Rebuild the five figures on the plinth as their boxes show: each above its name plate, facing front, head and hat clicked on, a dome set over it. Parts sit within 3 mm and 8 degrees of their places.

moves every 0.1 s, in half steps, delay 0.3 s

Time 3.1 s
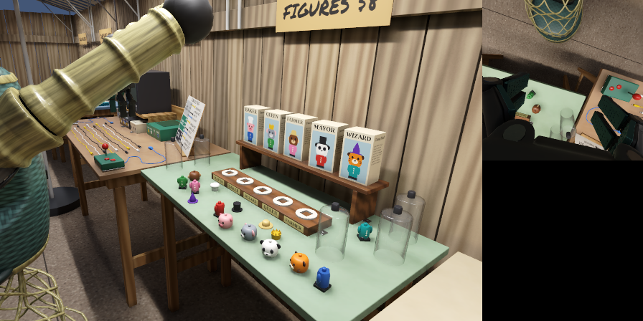C518 R393552537500600500440501580112e469479446

hold
B505500498
B517500493
B532500488
B543499483
B549499480
B547499483
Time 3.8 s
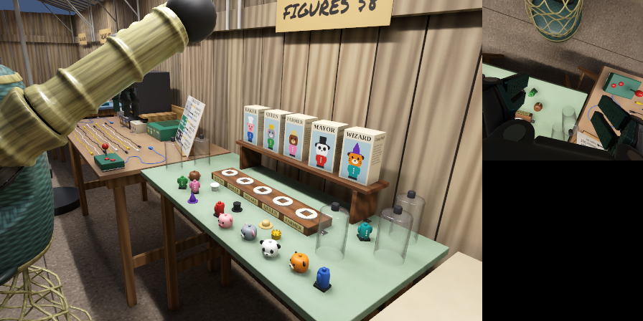C518 R404552541501600500442501582112e476479447

B540499485
B527500491
hold
hold
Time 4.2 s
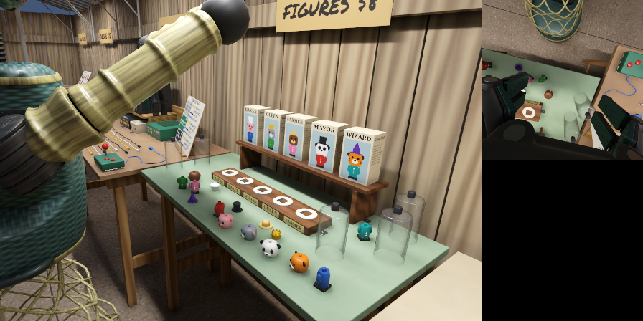C518 R425553547500600499446500584112e493479450

hold
hold
hold
hold
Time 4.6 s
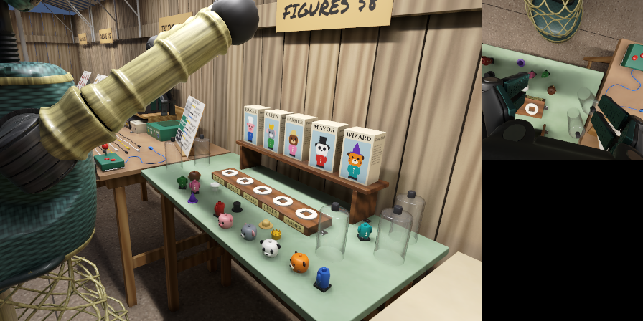C518 R427552548500600500447500585112e496479451

R500500498500502500460
R507506495500508500460
R519512491500518500460
R531522481500536500460
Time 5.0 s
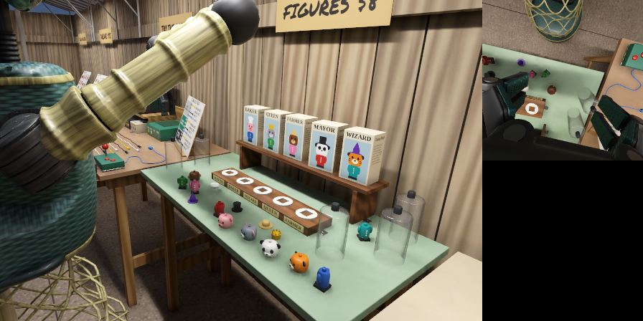C518 R427553548500600499448501585107e496479451

R544536473500550500476
R544558473500548500500
R535578478500538500500
R526592488500530500500
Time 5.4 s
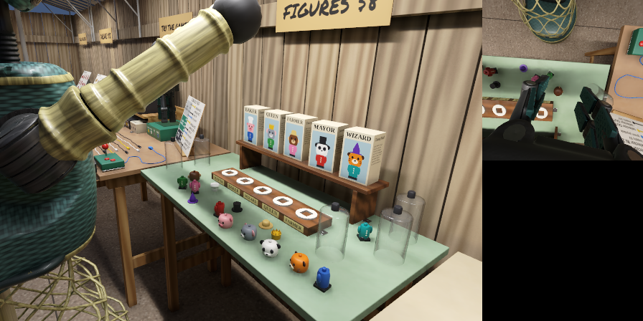C518 R435559543500600500475500597050e498478445

R521600489500524500500
R519600489500522500500
R518602487502522500500
R519596489502520498500
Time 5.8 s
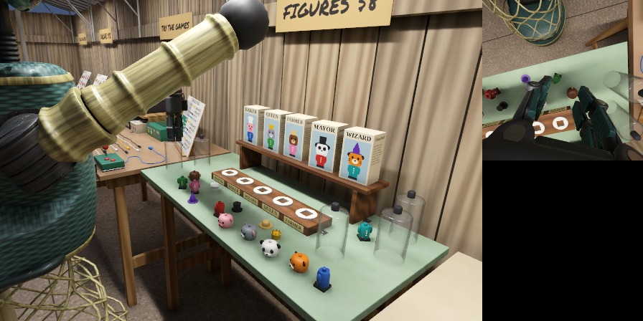C518 R440577541500600499495501600050e502483444

R517584489500518498500
R511564492500514500500
R508536497502508500500
R504516497
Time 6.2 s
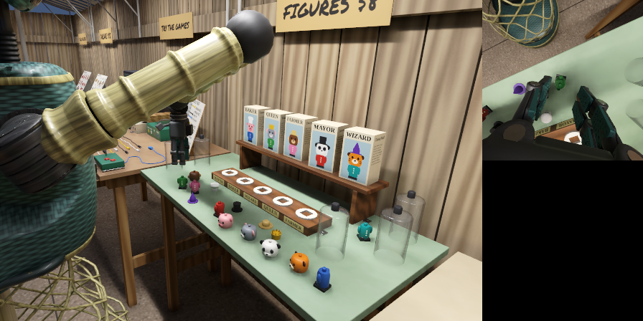C518 R444599538500600499511501599050e505491448

R500502498500502500500
hold
hold
R500500502
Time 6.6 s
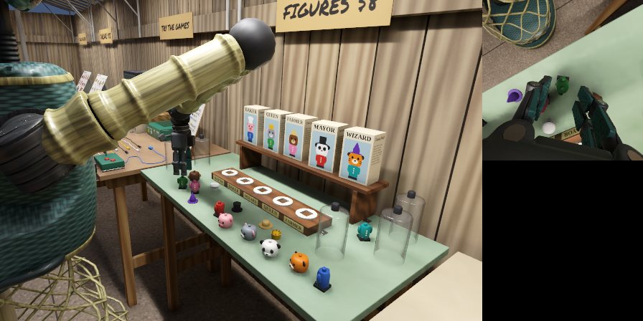C518 R445604537500600500515500599050e506493448

hold
hold
hold
R498514498
R498530498
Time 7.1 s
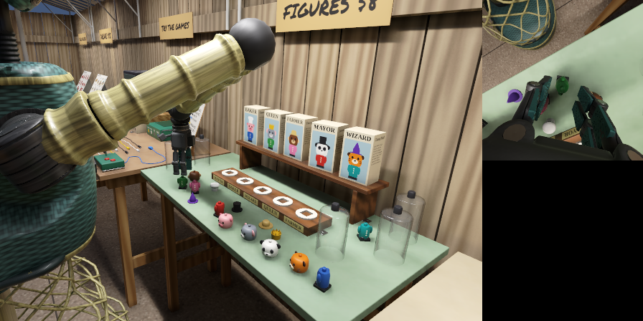C518 R446604538500600500515500599050e506493448

R498542500
R498546500
R498540500
R500528500
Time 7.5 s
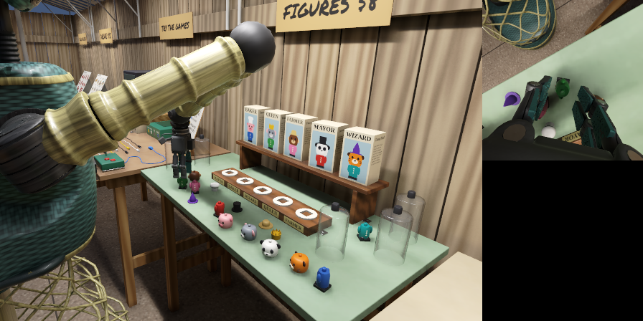C518 R445610537500600500515500599050e506496450

R500512500
hold
R500500500
hold
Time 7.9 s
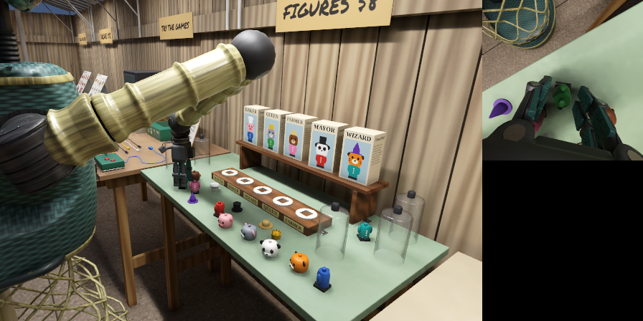C518 R445616537500600500515500599050e506499453

hold
hold
R500498500500500500467
hold
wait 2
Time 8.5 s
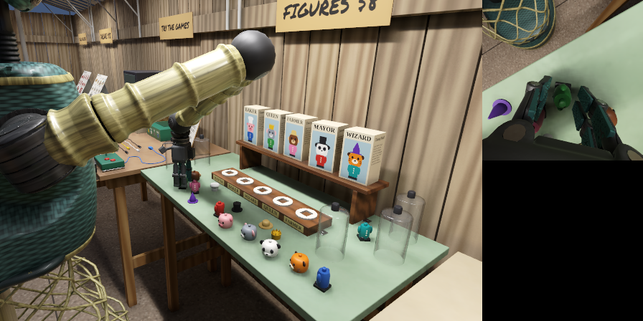C518 R445616537500600500515500599045e506499453

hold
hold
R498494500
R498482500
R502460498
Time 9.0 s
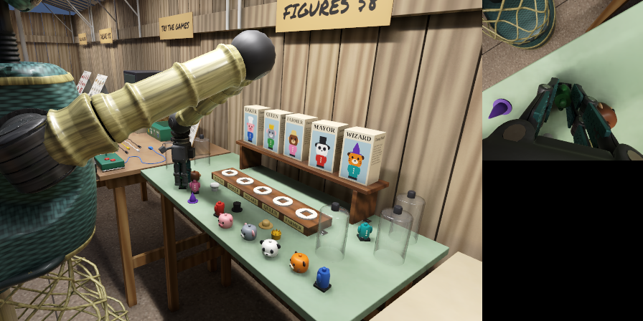C518 R445616537500600500515500599026e507499453

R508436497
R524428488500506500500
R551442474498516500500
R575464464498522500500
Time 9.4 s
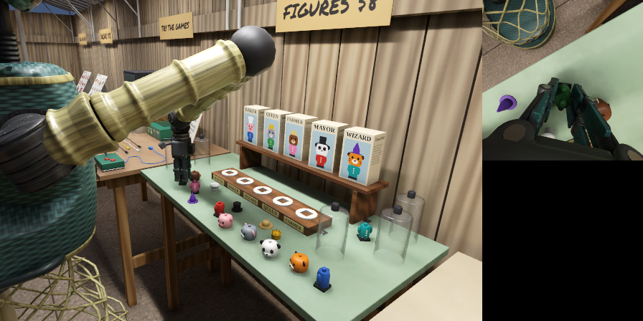C518 R447605537500600500516500599027e506495449

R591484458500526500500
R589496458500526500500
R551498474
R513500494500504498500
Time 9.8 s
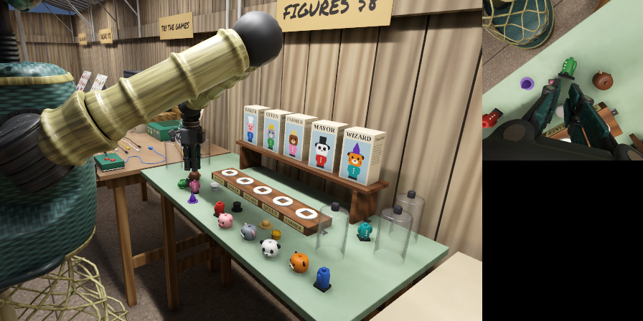C518 R464599529500600500533500594017e510491432

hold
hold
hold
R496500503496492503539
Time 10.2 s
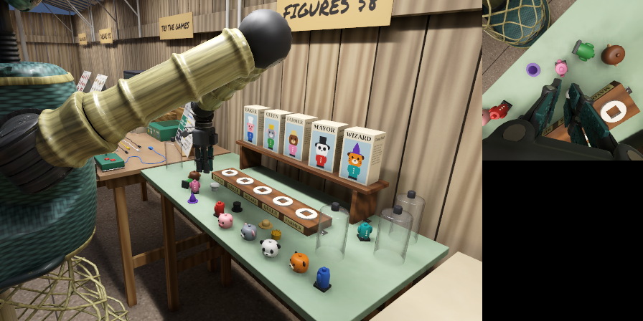C518 R467598527500600500536500593017e511491427

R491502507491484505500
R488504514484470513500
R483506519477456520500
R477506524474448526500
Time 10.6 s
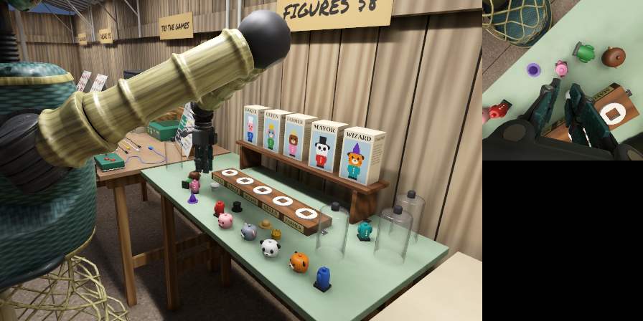C518 R466599528497600495528505596053e511492429

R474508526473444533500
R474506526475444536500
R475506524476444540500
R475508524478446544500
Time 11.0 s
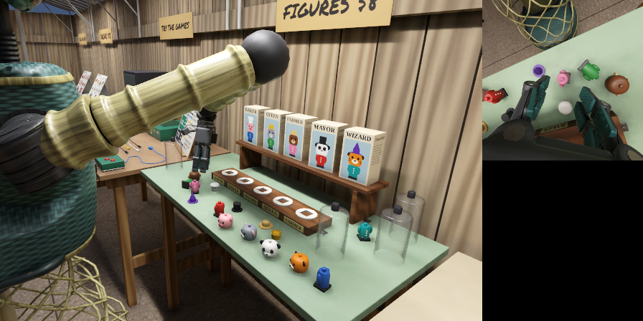C518 R462600532485596475491524597056e513504441

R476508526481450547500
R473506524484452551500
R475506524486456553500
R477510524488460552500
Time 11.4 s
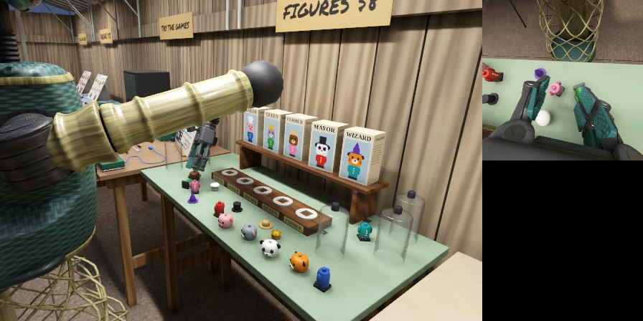C518 R456601539468579448440526576056e512521457

R479516521491468546500
R486518512495480531500e483548537
R491518505497488517500e487516522
R496510501497496507500e492500513
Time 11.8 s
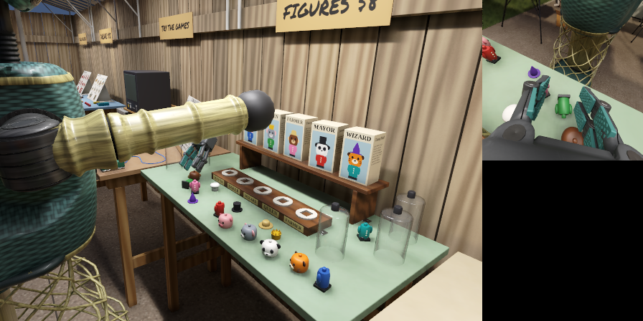C518 R452603543459563434418506556056e508539469

R498504500e497498505
R500500500500500500500
hold
hold
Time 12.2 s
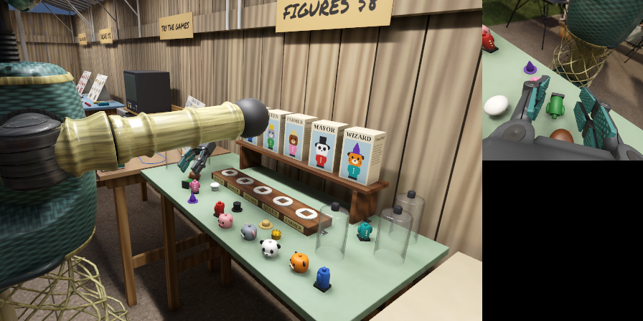C518 R451605544458557430415500552056e506541472

hold
R500506500500494500500e495496507
R502514500500490500500e488484516
R500524500500490500500e485480521
R500532500500492500500e488494516
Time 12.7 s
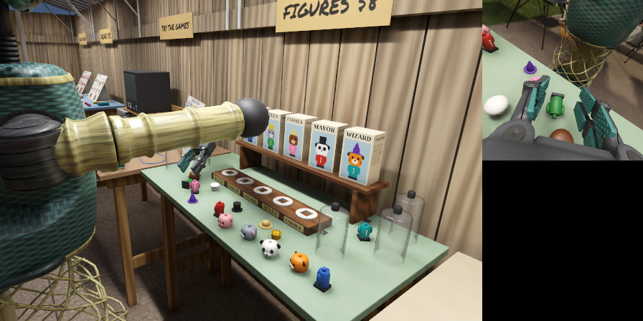C518 R451606544459558429414500550056e506541473

R500536498502494500500e495514509
R500536498e499518504
R500530500e499518504
R500520500
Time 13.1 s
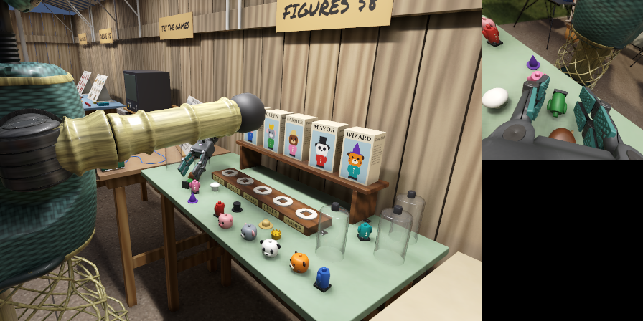C518 R451612544463558427411500545056e504540476

R500510500
hold
hold
R500500500498500498473
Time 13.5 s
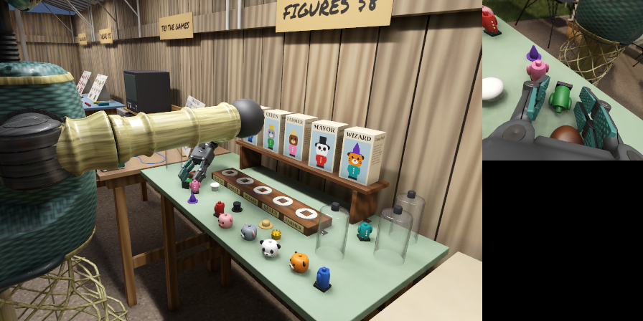C518 R451617543463558427410499545056e504543477

hold
R498500500500500500500
hold
R500500500
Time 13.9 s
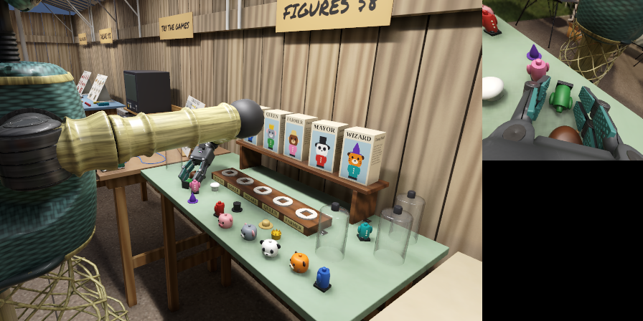C518 R451617544464558427410500545040e503543477

R500488500
R500474500
R498456498507500495500
R495448495515500492500
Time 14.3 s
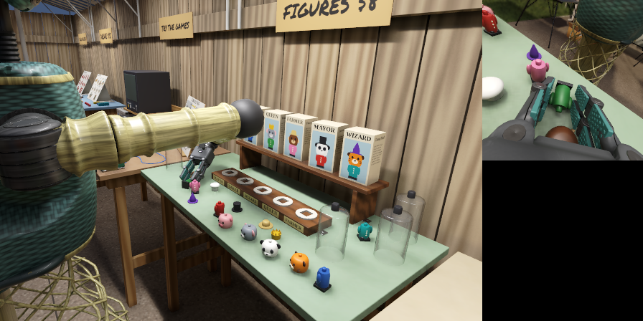C518 R451616544464558427410500545040e503542477

R493460493524502486500
R491484491531502481500
R491496491535500480500
R489498492537500480500
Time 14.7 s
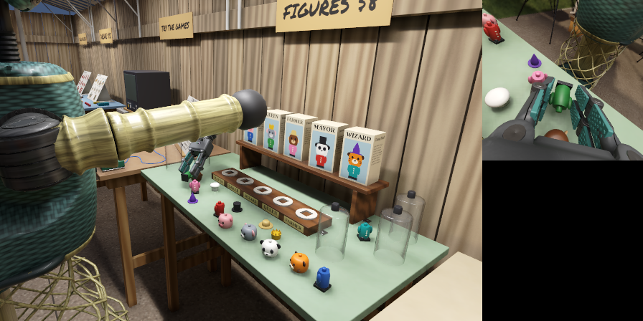C518 R450607543468568434411501545040e506533472

R488498490537502478500e515444451
R490498489537502478500
R491496491537502480500
R491498491537502480500
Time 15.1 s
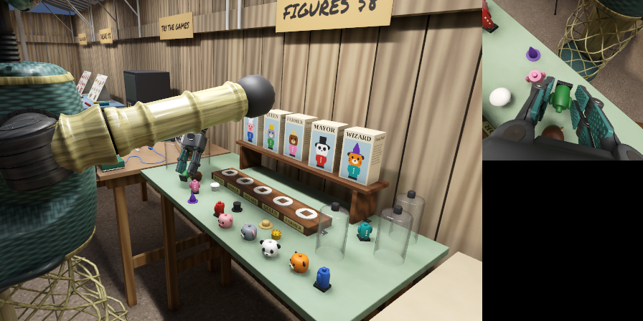C518 R448607540482589459411504546040e509522462

R489500492537502480500
R489500492537500480500
R490502489537500480500
R490506489537502480500
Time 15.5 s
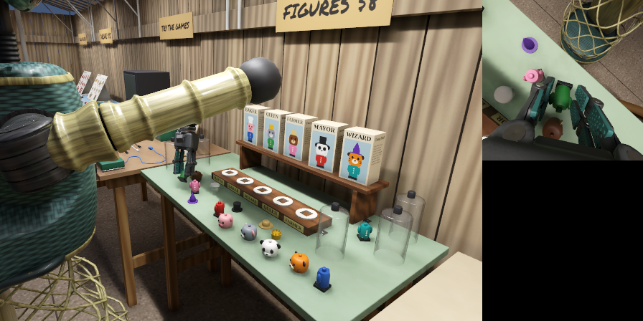C518 R445607538497599487412504548040e511512453

R491506491537502480500
R491504491537502478500
R490504489537500478500e498486490
R488506488537500480500e503504495
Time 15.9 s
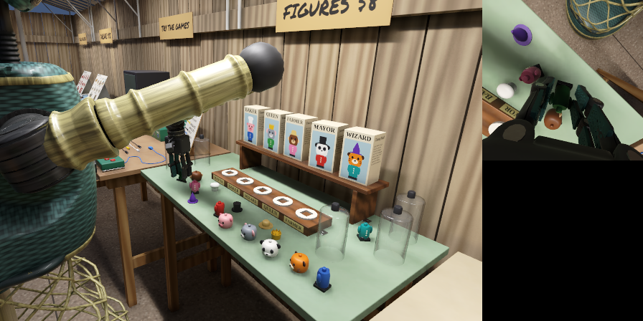C518 R444608536510599512413503550040e511504447

R490506489537502480500e506514501
R491506491535502480500
R489514492532500483500
R491522493530500485500
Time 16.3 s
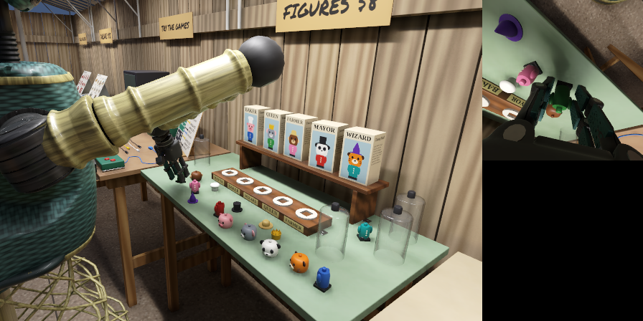C518 R442609534525588539414502551040e511504446

R495526495521502489500
R495524497509502495500
R498520500504500497500
R500516500
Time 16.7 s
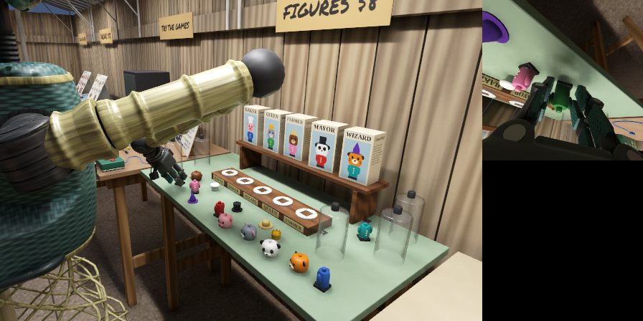C518 R440613532534575557415500552040e512512450

R500510500
R500506498
hold
hold
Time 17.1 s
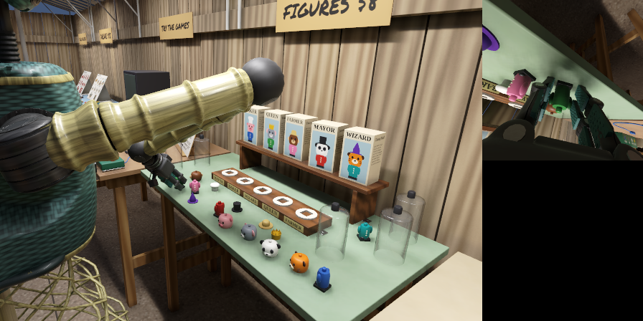C518 R439616533535573558415500552040e513515452

R500508500496500501519
Re500508502
R500506500498500500500
hold
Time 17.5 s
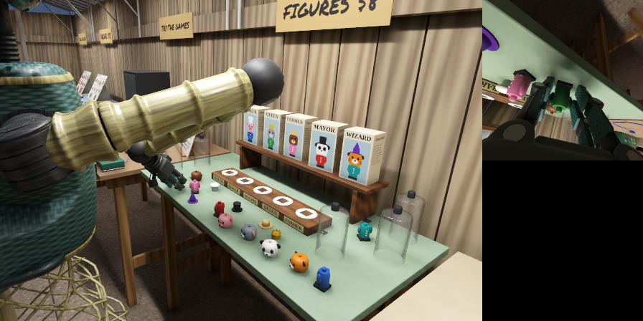C518 R439617532535573558414500552045e512515452

R500492498
R500480500
R500464502499504504500
R500446502498510512500e503466467
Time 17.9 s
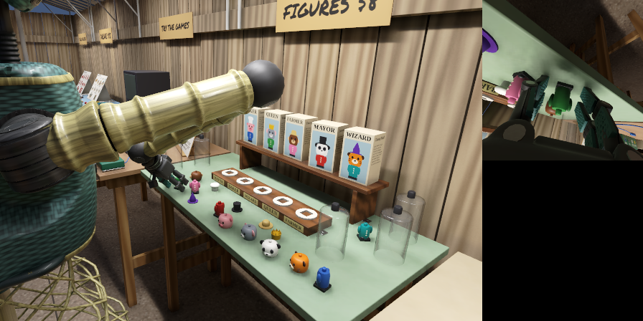C518 R439616532535574558415500552059e513515452

R500446502498524525500e508482462
R505462505494540539500e514504461
R505480507491552548500e517522469
R505488507489558548500e515528479
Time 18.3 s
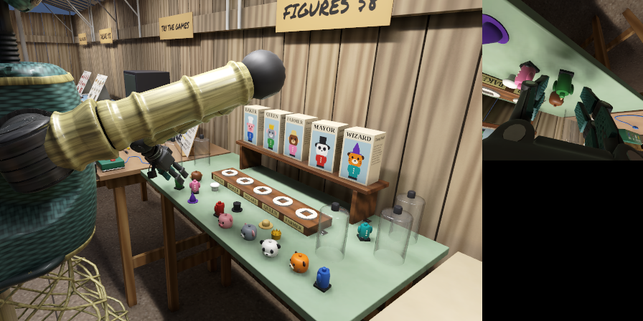C518 R440606533532579552423490563059e513509446

R503490508487562547500e513532490
R503490508484566543500e510530496
R505492507482568539500e505524503
R505492507479568536500e503524508
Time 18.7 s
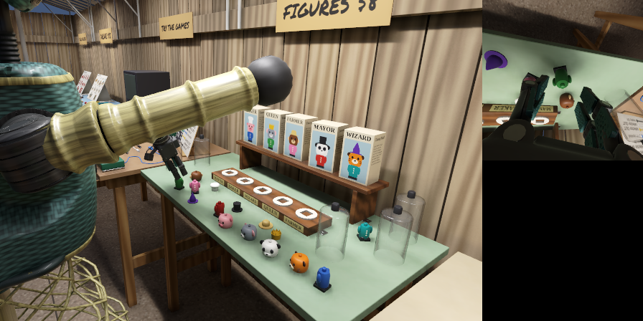C518 R441603534520593531466477591059e517515441

R503494506478564530500e500522514
R505504505477562524500
R503510506480548517500
R500516502487528508500
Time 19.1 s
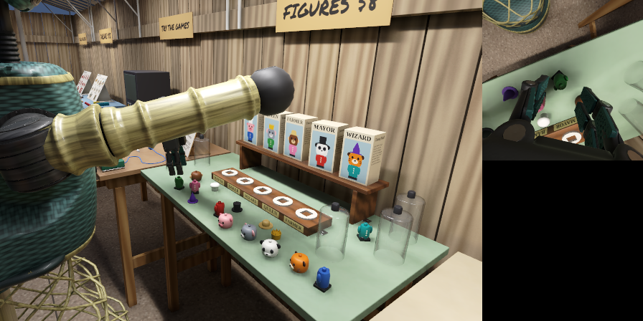C518 R442601535508599511514488598059e518520442

R500514500494514503500
R500508502
hold
hold
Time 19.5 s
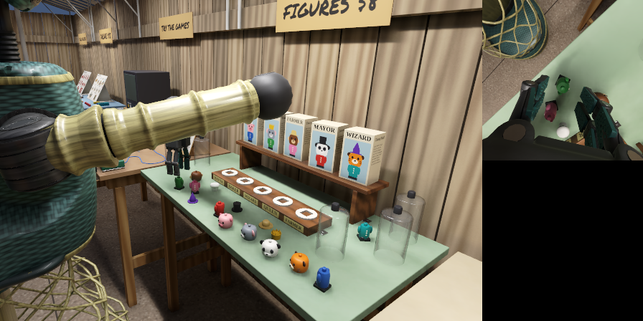C518 R442604536501600500540500592059e517523445

hold
hold
R500512500500500500491
R498528500
R498542500
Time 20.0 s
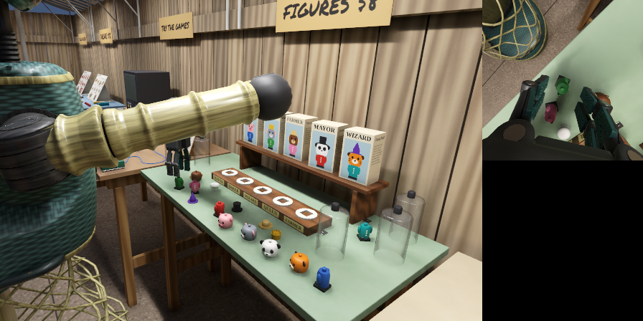C518 R442605536501600500540500592059e517523446

R500546500
R500538500e503526504
R500526500e502520502
R500514500e502510500
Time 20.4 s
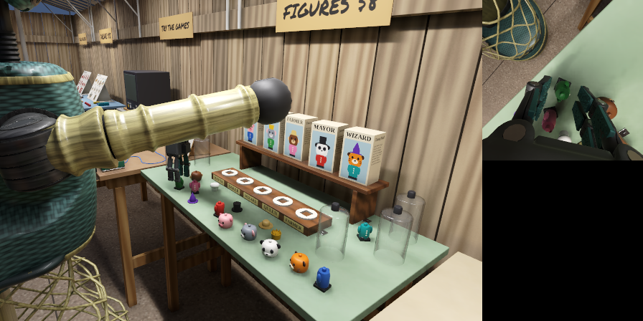C518 R442614536501600500540500592050e517527447

Re500506502
hold
hold
R498500498500500500466
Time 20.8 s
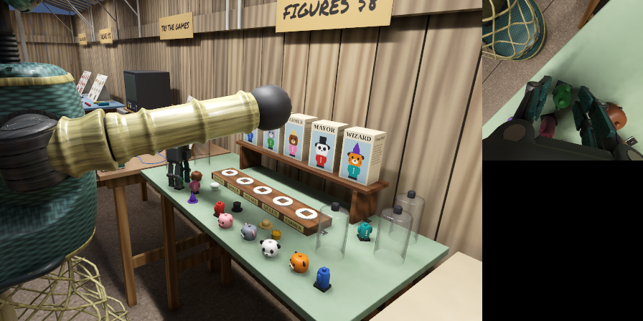C518 R442616536501600500540500592050e518530447

hold
R500498500
hold
R500498500
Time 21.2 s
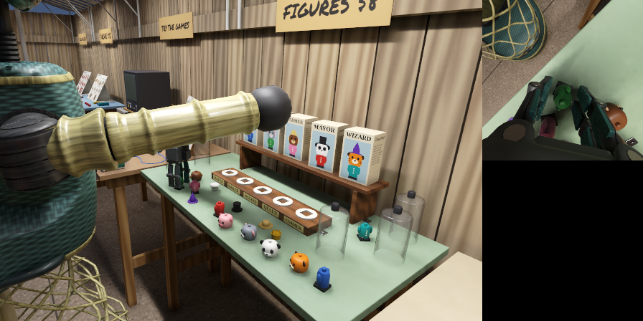C518 R442616536501600500540500592027e518530447

R500486500
R502470500500502500500
R510446496500512500500
R523430490500524500500
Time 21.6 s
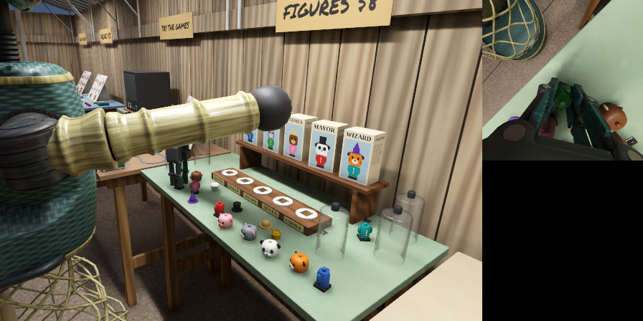C518 R442615536501600500540500592026e518529447

R542434481500542500500
R557452473498560500500
R566476470498570502500e514486433
R570492471500574500500e514494433
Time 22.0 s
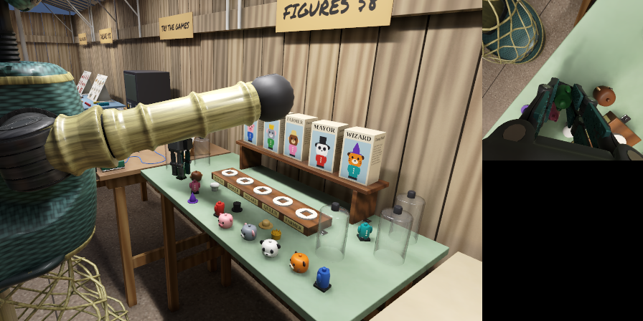C518 R447602534501600500557499582026e519521440

R572498469500576500500e512494433
R570498467500574500500e510492434
R570498467500574500500e507494438
R570500469498574500500e505494443
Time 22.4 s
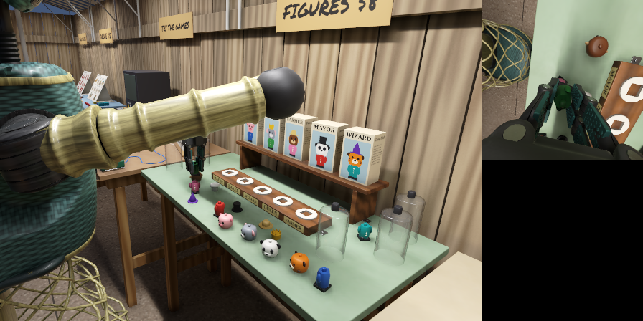C518 R465598526500600500595500532026e522518425

R570500469498574500500e504496445
R570498469500576498500e502494445
R572498467500576498500e501494441
R570498469500574500500e500498447
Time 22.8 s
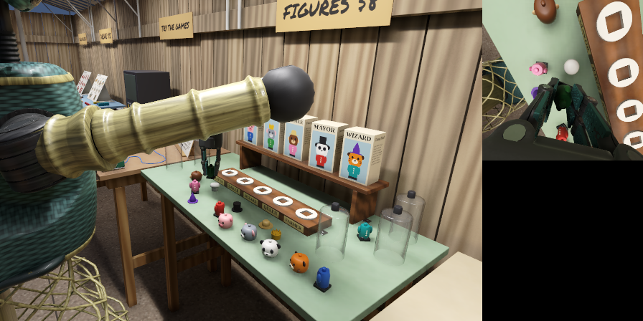C518 R480599519499600500597501475026e523517411

R570498469500574500500
R570498469498574498500
R570498467498576498500
R570500467500576500500e497500452
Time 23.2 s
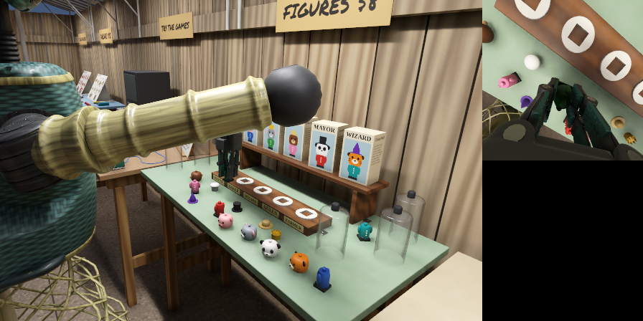C518 R496598512499600500568501426026e523516399

R570498469500574500500e497504456
R572500467500574500500e496502458
R570498469500574498500e494498464
R570498469500576498500
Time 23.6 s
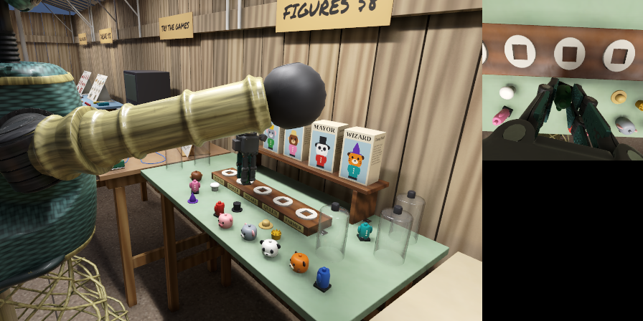C518 R510598506499600500522500403026e522516388

R570498469500574498500
R570500469500574500500
R562508472500568500500
R555518475500558500500e500510484
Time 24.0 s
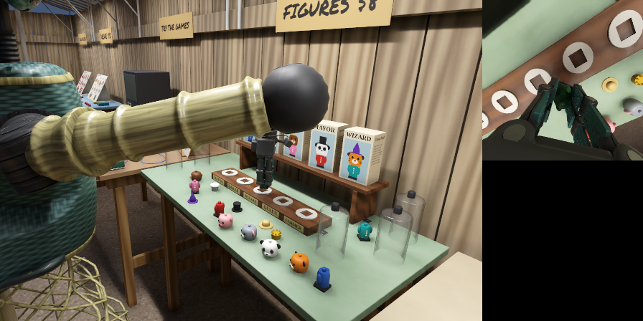C518 R526598499499600501465501406026e521516381

R536524484498538498500e503516491
R517524491498520498500e502510498
R506514497500508498500
hold
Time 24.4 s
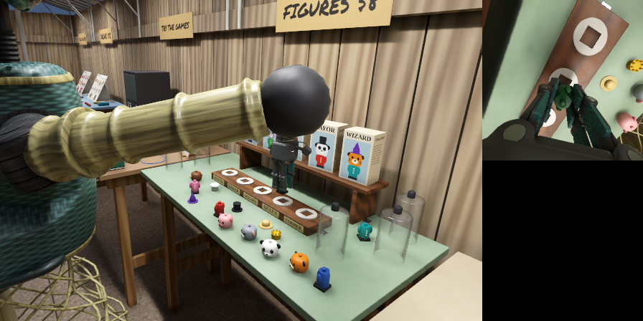C518 R538602493499600500428500430026e521517377

hold
hold
R498500502
hold
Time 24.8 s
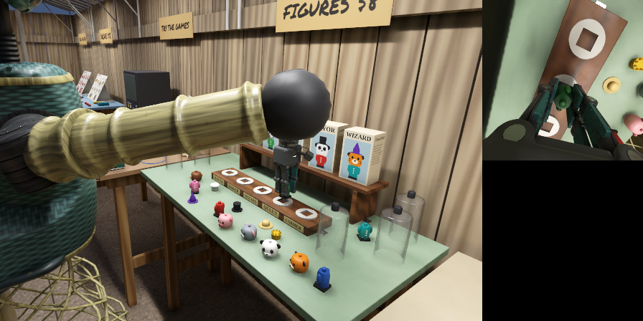C518 R539604493500600500427500432026e521518377

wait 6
R494502503
R490506504
R492512503
R494514503
